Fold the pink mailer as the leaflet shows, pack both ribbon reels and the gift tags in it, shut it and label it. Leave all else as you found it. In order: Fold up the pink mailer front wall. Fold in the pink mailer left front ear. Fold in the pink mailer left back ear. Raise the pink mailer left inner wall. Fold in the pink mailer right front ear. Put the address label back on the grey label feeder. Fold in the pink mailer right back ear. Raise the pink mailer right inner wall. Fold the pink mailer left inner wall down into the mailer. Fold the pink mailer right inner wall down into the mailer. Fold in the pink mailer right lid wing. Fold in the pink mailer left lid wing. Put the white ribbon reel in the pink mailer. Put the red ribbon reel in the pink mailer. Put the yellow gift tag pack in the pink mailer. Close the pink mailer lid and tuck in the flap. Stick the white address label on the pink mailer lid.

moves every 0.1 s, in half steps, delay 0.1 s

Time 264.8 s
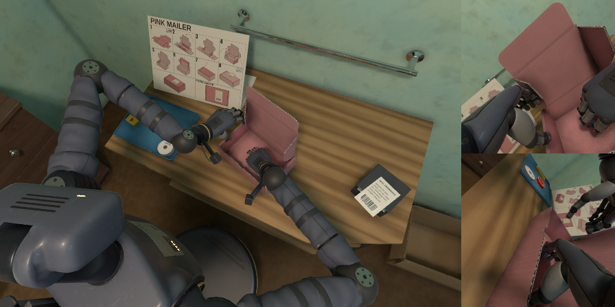C565 R498733338522595522436497577081t514498624i521595625m504594625r487595622l472596607e546677244 L481705364532590530435544438059t515491625i521418625m504416625r487415622l472413609e390642377

Rt512516502 L551514518514500485500i501498500
Rt512516501 L541512520510502490500
R502544496 L528512519i500497500
Rt512516501 L519508516i500497500m500499500
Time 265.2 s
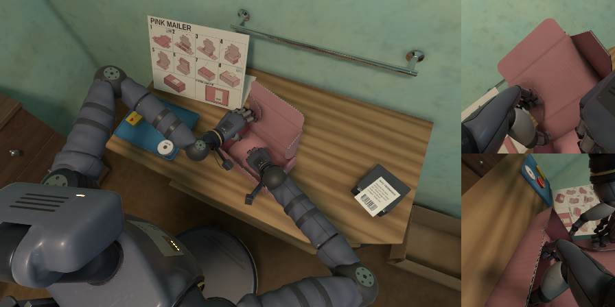C565 R498733338522595522436497577081t514498624i521595625m504594625r487595622l472596607e546677244 L490707367540583539439556443059t515491625i521418625m504416625r487415622l472413609e397646377

Ri502502500 L511506512
Rt512516501 Li500496500
Ri502501500
L493502500495500503500i501495500
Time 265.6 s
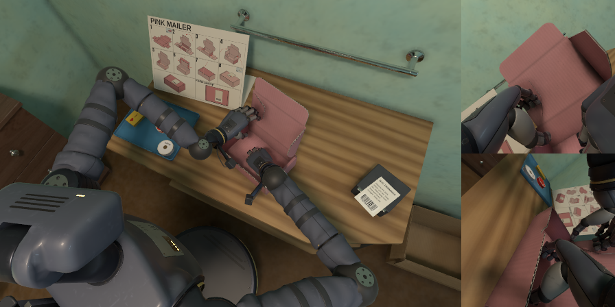C565 R499733338522595522436498576081t514499624i521595625m504594625r487595622l472596607e546677244 L492707368541583539439556444059t515491625i521418625m504416625r487415622l472413609e397646377

L466494487490498510500
Rt513516500 L441488485484498516500e452466504
Ri502500499 L427490497480500521500e433454503
L428492519478500525500e417452500
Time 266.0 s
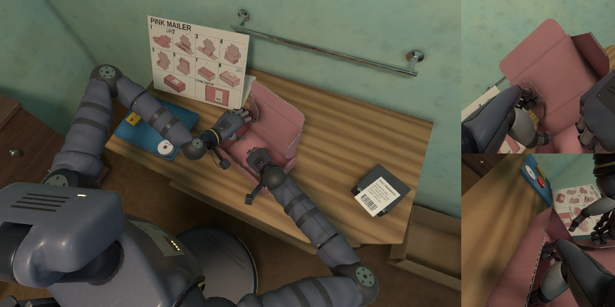C565 R499733338522595522436498576081t514499624i521596625m504594625r487595622l472596607e546677244 L482705364534588532436547439061t515491625i522414625m504415625r487415622l472413609e388640377

Rt513516501i502499500 L439492542477500526500e419448493
L457494547479500522500i499502500e433460491
Ri502498501 L482498530486500512500e468478493
Rt514517501i502498501 Le493494497
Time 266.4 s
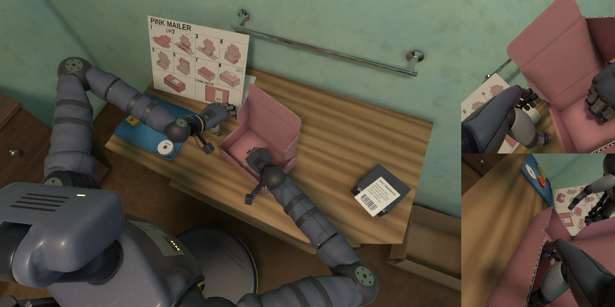C565 R499733338522595521436498576081t514498624i521596624m504594625r487595622l472596607e546677244 L470703370520596519430527434061t515491625i521414625m504415625r487415622l472413609e375633376

L503504505i500501500
Rt514518501i502498501
hold
Ri502497501
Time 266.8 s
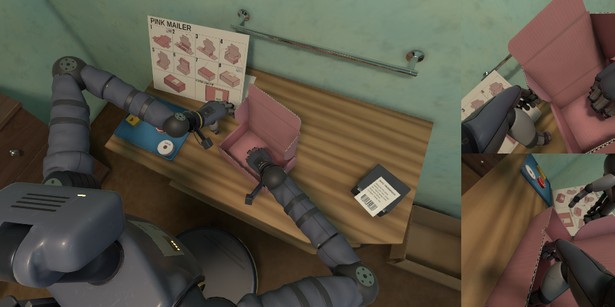C565 R499733338522595521435498576081t514498624i521596625m504594625r487595622l472596607e546677244 L470703370519597518430526434061t515491625i521415625m504415625r487415622l472413609e374633376

R502530499t514516502i502499501m500502500r500502500l500502499 L492502503498498501500t500507500i500493500m500493500r500493500l500494499
R504496502 L464494494498488501500
R502456503t514515502 L442490487496476501500i500495500
R496420501t510510500i499500500 L440492488491460501500l500499500
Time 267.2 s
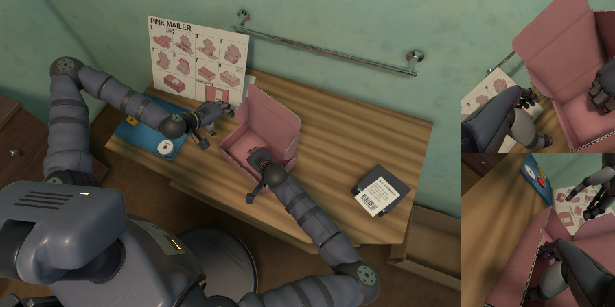C565 R499731339521596519436499576072t524508626i523595626m504596625r487596622l473596607e546676244 L465702369518597518434525429073t515497625i521409625m504409625r487409622l472407608e372633376

R496400491505500504500t493499499i498494500m500493500r500494500l500495502 L447496491490450502500e516496501
R503404476508500511500t488494499i498489500m500489501r500489500 L454502490490446502500e529496504
R513418459512498524500t489497499m500495501r500490500l500495502 L457506494490444502500e532500504
R524442440516496533500i500497500m500495500r500495500l500496501 L455508495490444502500e529504504
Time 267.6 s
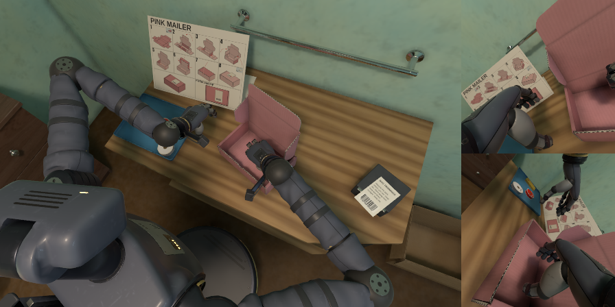C565 R499710334513596525436489576062t517509625i521585626m504587626r487587622l473590609e551667237 L452702367510598515468517407074t515498625i521409625m504409625r487408622l472407608e373633376

R532466424521494537500t498500500i500501500m500499500 L456508497490444502500e525506504
R539494416522494538500t500507499i500497499m500496499 L456508497490446502500e519508503
R548516422522496538500t499500500i500501500m500499500e478522367 L459508497490448502500e515510504
R554542445518496536500t500507500i500496500m500497500e467550401 L457510498490448502500e509510503
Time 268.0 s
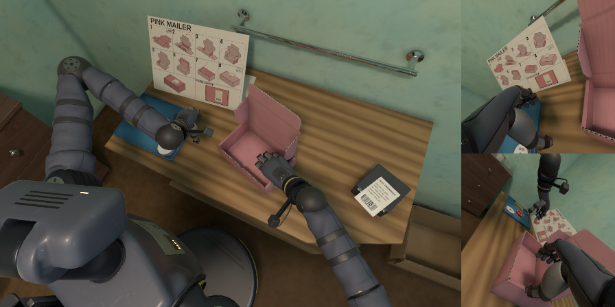C565 R506706319486591540440460569056t516513624i521584625m504584625r487585622l473587609e550667208 L443703366504599510506510401074t515498625i521409625m504409625r487408622l472407608e377634376

R555558467517496532500t499496500i500501500m499500500e465562439 L456510499490446502500
R542560487512498521500e470558475 L454510500490446502500
R523556498m500501500 L453510499490446502500e493502500
R507544503501500502500t500498500 L446512499491452501500e479492498
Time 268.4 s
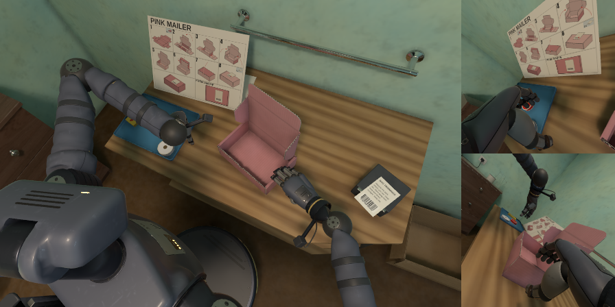C565 R514717315471584547446445564060t515510624i521584625m504584625r487585622l473587609e544678201 L433705366501600503544503410074t515498625i521409625m504409625r487408622l472407608e376636377

R501534502 L436514499493462500500e461496493
R498528501 L419516496496478501500
R499528498i500499500 L405518493
R499526498 L406518495
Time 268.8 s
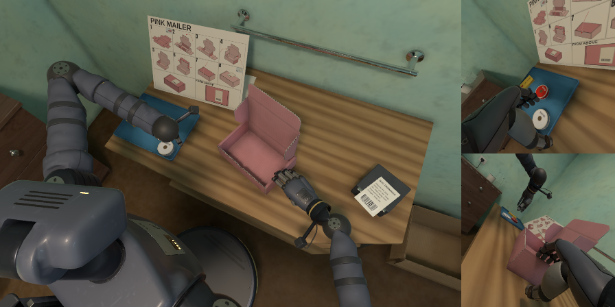C565 R515721315471582549447444563063t515509625i521587625m504587625r487585622l473587609e543681201 L419708365500600500559500420074t515498625i521409625m504409625r487408622l472407608e367636375

Ri500496500m500495501 L421518499
R497522502i500495500m500494501 L455512502500500503500
Ri500494501m500493501
Rm500493501 L502502503
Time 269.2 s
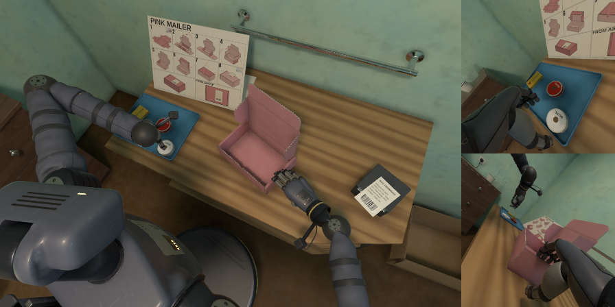C565 R515721315471582550447443563064t515509625i521587625m504588625r487585622l473587609e543682201 L405710364500600500559500420074t515498625i521409625m504409625r487408622l472407608e349640369

Ri501493501m501492501
Rm500491501
Ri501492500m500490501
L499520506499494498500t500498500i500501500m500501500r500501500l500501500
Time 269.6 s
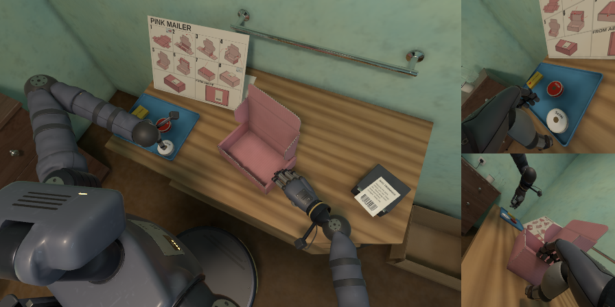C565 R515721315470581550447443562063t515509625i521586626m504587625r487585622l473587609e543682201 L405711364499600500559500420074t515498625i521409625m504409625r487408622l472407608e349640369

Ri500492500m500490501 L499556513499484498500t500493500i500504500m500502500
L499580516500482500500t500498500i500501500m500501500
Rm501489500 L501582512500486500500t500501500l500501501
L503570505l500502501
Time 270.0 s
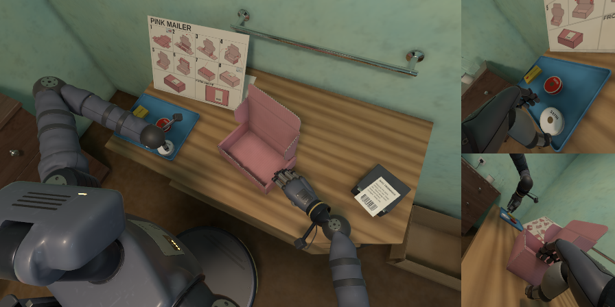C565 R514721315470581550447442562061t515509625i521585625m504586626r487585622l473587609e543682201 L405725366500600500568500426070t515495625i521410625m504410625r487409622l472408608e353646371

L503554500l500501501
Rm500489500 L501534502l500499500
L501514502
hold
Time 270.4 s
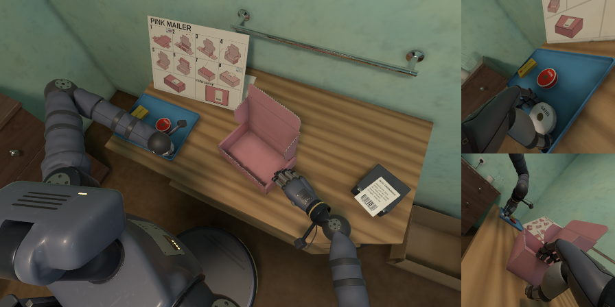C565 R514721315470581550447442562061t515509625i521585626m504586626r487585622l473587609e543682201 L405732366500600500568500427071t515496625i521410625m504410625r487409622l473408608e356649372

Rm500488500
Rm500488499 Lt500493500i500508500m500508500r500508500l500510501
Lt500489500i500512500m500512500r500511500l500513501
Rm501487499 Lt500490500i500511500m500511500r500511500l500505500
Ri500493499 Lt500502500i500499500m500501500r500505500l500503500
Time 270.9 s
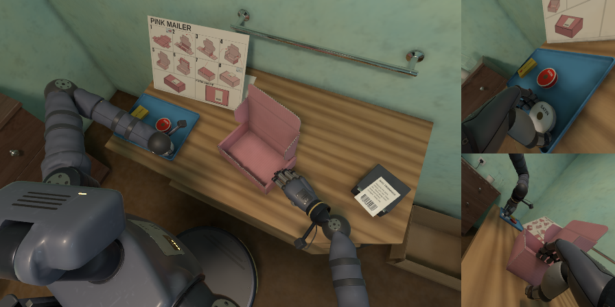C565 R514721315470581550447442562061t515509625i521584625m504586625r487585622l473587609e543682201 L405732366500600500568500427059t515491625i521417626m504418626r487418622l473419609e356649372

Lt500495500i500502500r500503500l500501500
Lt501487499i500505499m500501499
Rm500487499 Lt501481498i500509499m500504499
Ri500494500 Lt501483498m500505499
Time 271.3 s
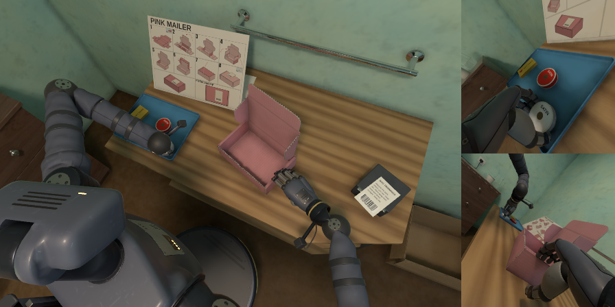C565 R514721315470581550447442562061t515509625i521584625m504585625r487585622l473587609e543682201 L405732366500600500568500427058t515489625i521416625m504417625r487422622l473420609e356649372

Lt501483498i499512499m500508499r500502500l500502500
Li499513499
Rm501487499
Ri501494501m501486499
hold
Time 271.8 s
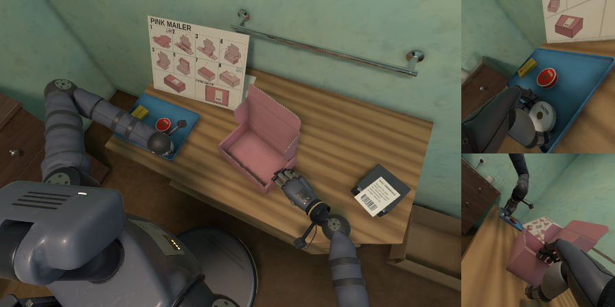C565 R514721315470581550447442562061t515509625i521584626m504585625r487585622l473587609e543682201 L405732366500600500568500427057t515490624i521417625m503419625r487424622l473422609e356649372

hold
Ri500494500
L500500500
hold
Ri500495500
Rm500485499 L503500500
hold
L503494500t500482498m501506499
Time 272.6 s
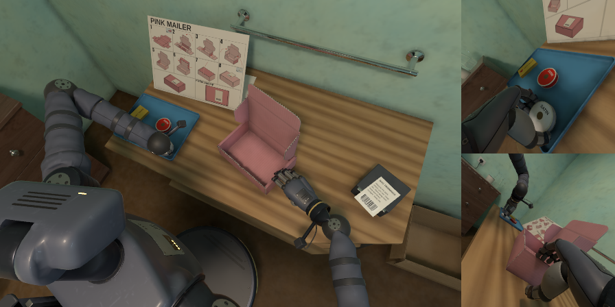C565 R514721315470581550447442562061t515509625i521584625m504585625r487585622l473587609e543682201 L404732366500600500568500427057t515490624i521417625m503419625r487424622l473422609e356649372

Ri500495500 L504456502
L506414498
L521398481
Rm501485498 L539408465
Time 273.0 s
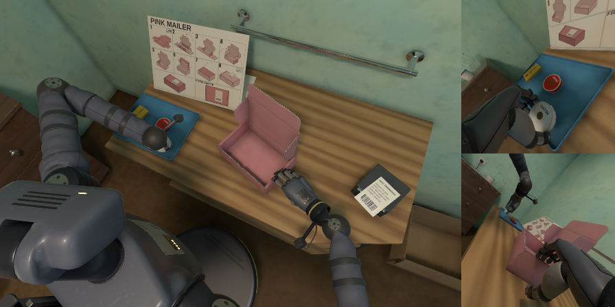C565 R514721315470581550447442562060t515509625i521584625m504585625r487585622l473587609e543682201 L406717364501600500568499427057t515490624i521417625m504418625r487424622l473422609e353644371

L563428454e585460528
Ri500496500 L578448451498502501500e622438527
Rm501485498 L583468462498516501500e619434517
L580482476500532500500e595466507
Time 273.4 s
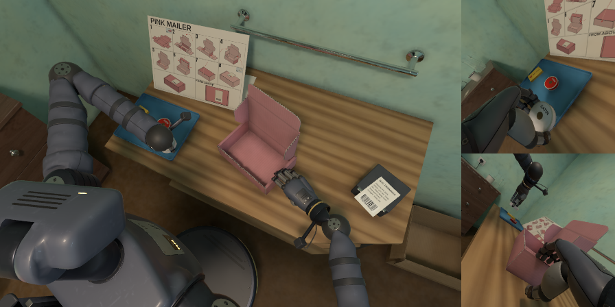C565 R514721315470581550447442562060t515509625i521584625m504585625r487585622l473587609e543682201 L420705354501600500565500424057t515490624i521417625m504418625r487424622l473422609e374633376

L573492486500548500500
L566496493498556501500
L563498495500560500500
Rm500484499 L563498495500560500500
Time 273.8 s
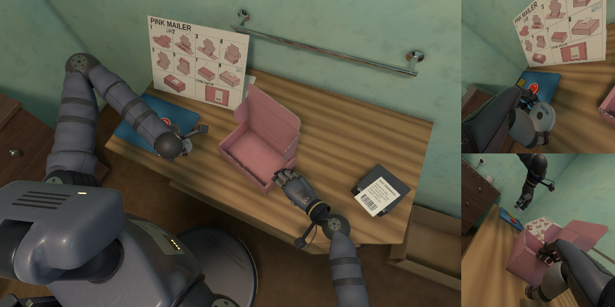C565 R514721315470581550447442562060t515509625i521584625m504585625r487585622l473587609e543682201 L434704352500600500531500405057t515490624i521417625m504418625r487424622l473422609e385631376

L564500497499560498500
Ri500497500 L563502500499560498500e505488497
Rm501484498 L560504499499560498500e504488495
L562502498500560500500e499492498
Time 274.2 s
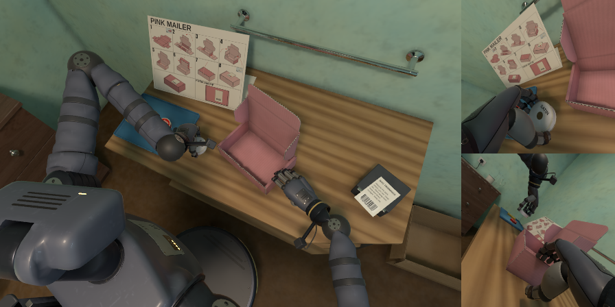C565 R514721315470581550447442562061t515509625i521584625m504585625r487585622l473587609e543682201 L447704351500600500487500401057t515490624i521417625m504418625r487424622l473422609e387629376

L563502500502560499500e493496500
L562502498500560497500e492496499
Rm501483498 L561504496499558498500e493496500
L563504495499558498500e497498500
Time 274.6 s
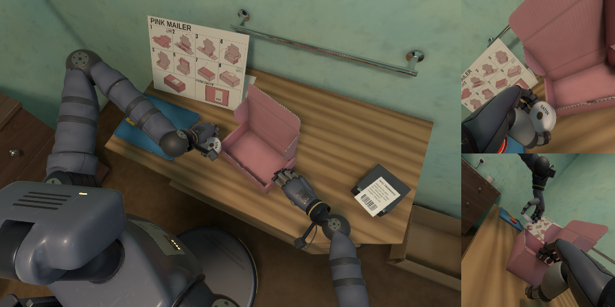C565 R514721315470581550447442562060t515509625i521584625m504585625r487585622l473587609e543682201 L459704350500600500451500413057t515490624i521417625m504418625r487424622l473422609e387628376

L567504495499554498500
L576504493499544498500
L590504486499526498500
L604508478e597498486
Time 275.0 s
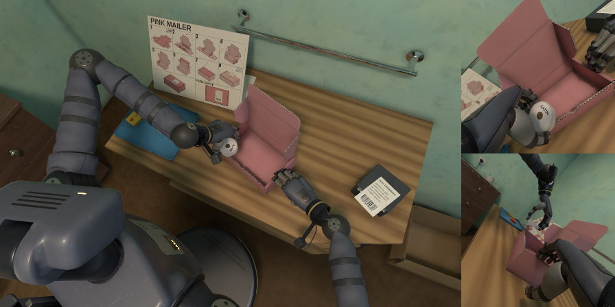C565 R514721315471581550447442562060t515509625i521584625m504585625r487585622l473587609e543682201 L476704348500600500423500437057t515490624i521417625m504418625r487424622l473422609e394628375

L611512474
L605520473
L580548476
Ri501498501 L555578484e568554482
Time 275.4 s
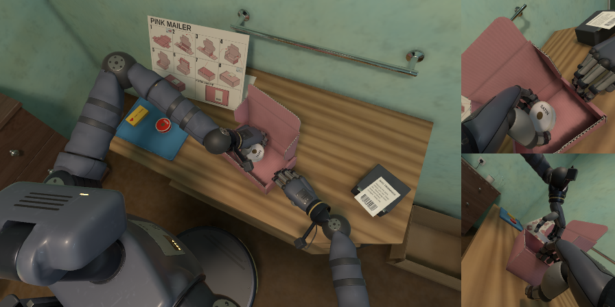C565 R514721315470581550447442562060t515509625i521584625m504585625r487585622l473587609e543682201 L497709342500600500422500437057t515490624i521417625m504418625r487424622l473422609e416632370

L527594493e545558488
L512594499e524560493
Ri500497500e503502505 L501580502500500500500e512552496
L500556503
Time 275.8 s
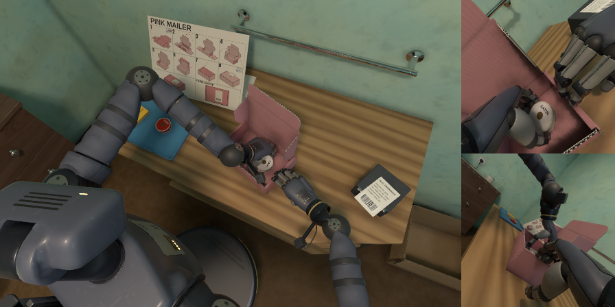C565 R514721315470581550447442562061t515509625i521585626m504585625r487585622l473587609e543682201 L500728340500600500422500437057t515490624i521417625m504418625r487424622l473422609e423644368

L501526502
Rm500483498
L501502502
L502502503
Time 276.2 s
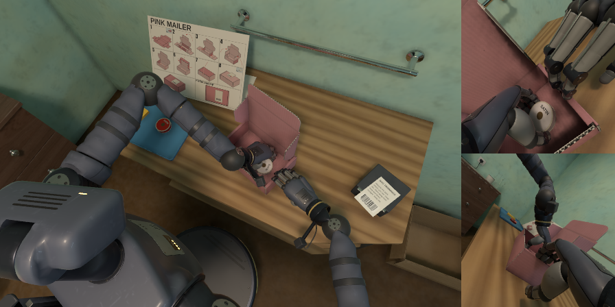C565 R514721315470581550447442562061t515509625i521584626m504585625r487585622l473587609e543682201 L500731340500600500422500437057t515490624i521417625m504418625r487424622l473422609e423646368

Ri500497500 Lt500487499i499509500m500505499
Ri500497499m500482497 Lt500495500i500503500m500502500
Lt500501500i500499500m500499500r500499500l500499500
Lt500502500i500498500m500498500r500497500l500497500
Ri500498500m501483498 Lt500503500i500497500m500497500r500496500l500496500
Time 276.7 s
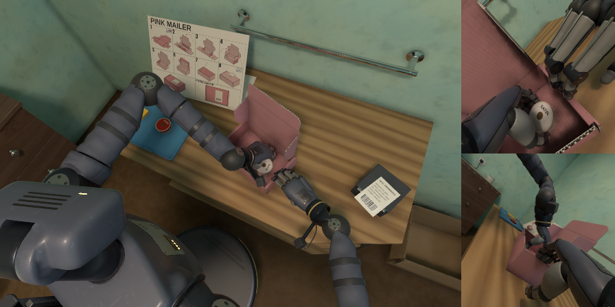C565 R514721315470581550447442562060t515509625i521584625m503584625r487585622l473587609e543682201 L500731341500600500422500437060t515491624i521415625m504417625r487424622l473421609e423646368

Lt500504500i500496500m500496500r500495500l500496500
Lt500504500i500496500m500494500r500488500l500490499
Ll500491499
Ri500499501
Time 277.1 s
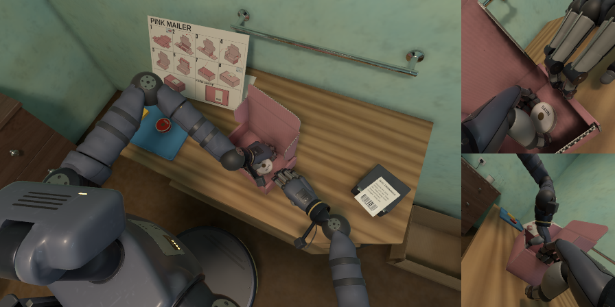C565 R514721315470581550447442562060t515509625i521584625m504584625r487585622l473587609e543682201 L500731341500600500422500437070t515496624i521411625m504412625r487413622l473412609e423646368

hold
hold
hold
L501498502
L501474502
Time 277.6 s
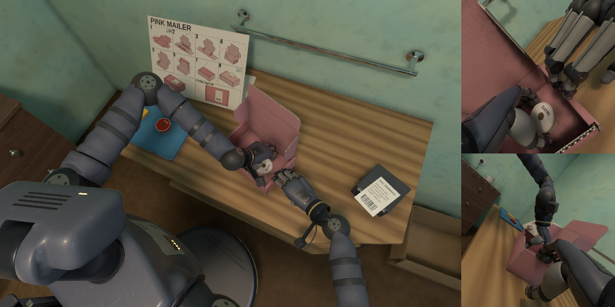C565 R514721315470581550447442562060t515509625i521584626m504584625r487585622l473587609e543682201 L500731340500600500422500437071t515496624i521410625m504410625r487410622l473409608e423646368

L501444502
L500420500e488444504
L493410500t500502500i500497500m500497500r500498500l499497499e481436504
L471416508e458436510
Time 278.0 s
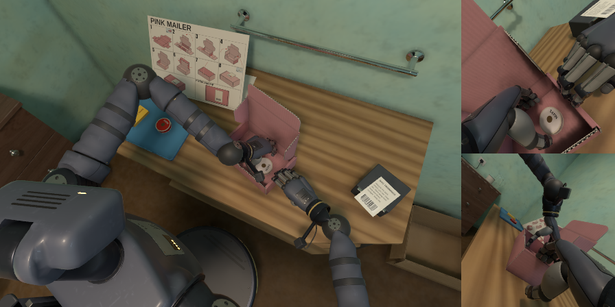C565 R514721315470581550447442562060t515509625i521584626m504585625r487585622l473587609e543681201 L499715340501600500422501437073t515497624i521410625m504409625r487409622l473408608e420636369

L444432522i500498500
L421454533
L407478541e392478527
L401494547e386490521
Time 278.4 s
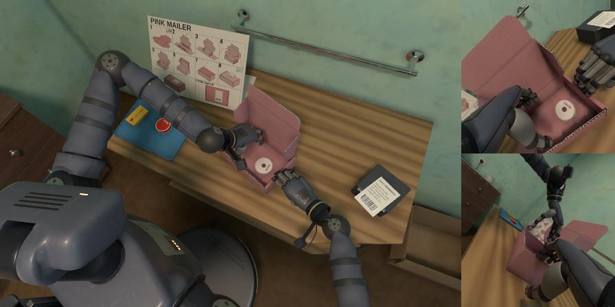C565 R514721315470581550447442562061t515509625i521584626m504585625r487585622l473587609e543682201 L483705346501600500422501437076t515498624i521408625m503407625r487408622l472406607e401628374

L405496552e378498514
Ri501498500 L410496560e371502504
L415498567500502503500e372506494
L415502567e370512486
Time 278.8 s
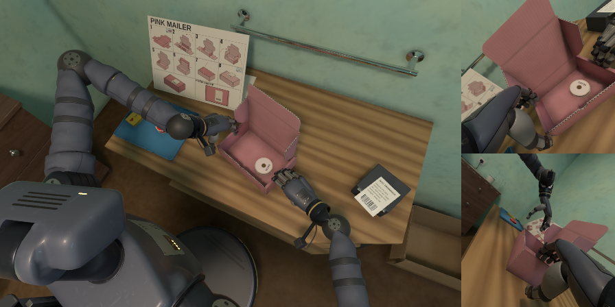C565 R514721315470581550447442562060t515509625i521584626m504585625r487585622l473587609e543682201 L463704358501600500422500437076t515498624i521408625m503407625r487408622l472406607e375628375

L411506562500502500500
L407510555500502500500e364542463
L403512550e368550451
L403514546500502503500e380556440
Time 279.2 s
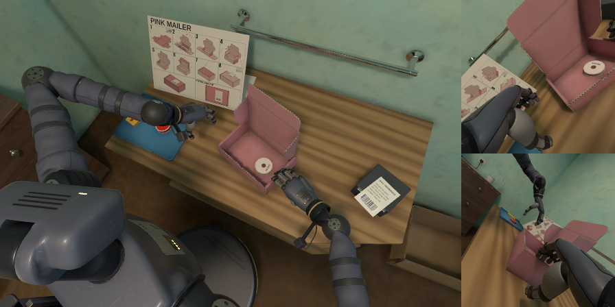C565 R514721315470581550447442562060t515509625i521584625m504584625r487585622l473587609e543682201 L443705370501600500421501439076t515498624i521408625m503407625r487408622l472406607e346636367

Ri500498500 L403514543500504503500
L402514544
Rm501483499 L402514544500502500500
L400514543500502500500
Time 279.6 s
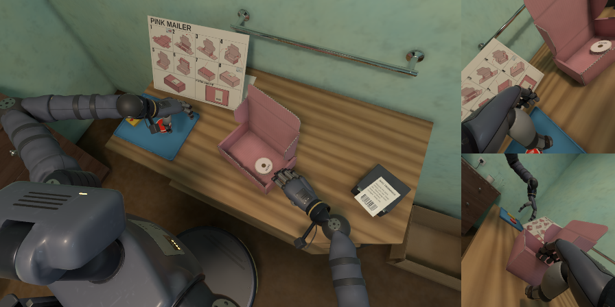C565 R514721315470581550447442562060t515509625i521584625m504585625r487585622l473587609e543682201 L422708379501600500420500440076t515498624i521408625m503407625r487408622l472406607e324647351

L402516541
Ri499498499m501483498 L410514539501504502500
L422512535
L453508520
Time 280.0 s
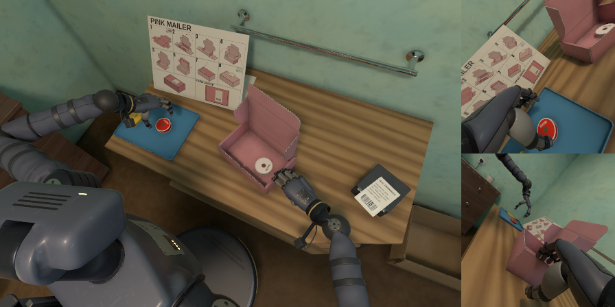C565 R514721315471581550447442562060t515509625i521584625m504585625r487585622l473587609e543682201 L402710386501600500419501442076t515498624i521408625m503407625r487408622l472406607e313653335

Ri500498500
L502502503
Ri500499501
L502508506498500501500
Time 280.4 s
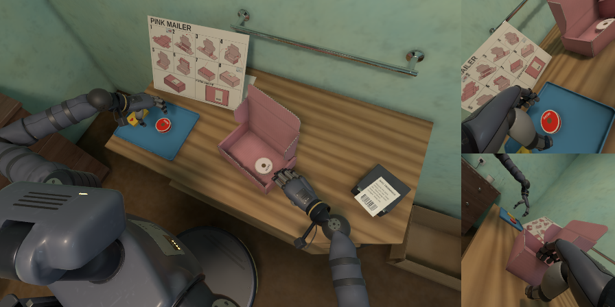C565 R514721315470581550447442562060t515509625i521584625m504585625r487585622l473587609e543682201 L400711387500600500419501442076t515498624i521408625m503407625r487408622l472406607e312653333

L499536520e508498514
L498568536e515492529
L499582530e520484535
L499580516500500503500e521480537
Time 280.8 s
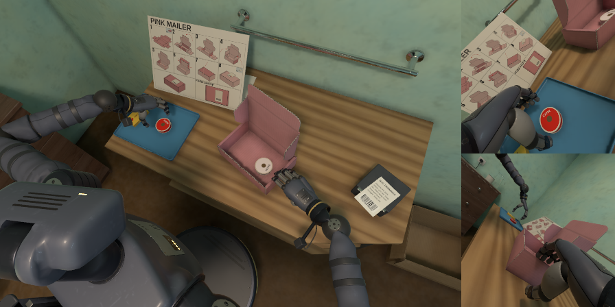C565 R514721315471581550447442562061t515509625i521584625m504585625r487585622l473587609e543682201 L399722392500600499419500442076t515498624i521408625m503407625r487408622l472406607e315651339

L501564504e519484531
Ri501498500m501483497 L503548500e515492521
L503526500e506494513
hold
